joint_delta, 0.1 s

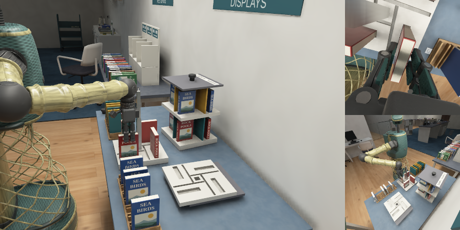R joints 130 85 42 123 -92 -81 42, 543 -487 148, 0 0 -100, -9 -100 0, 30. Torso joints 603. Base. Camera 275 -1562 725, 38 84 -39, 92 -40 4

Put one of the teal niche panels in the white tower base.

R501499501502501500503500 B500500500
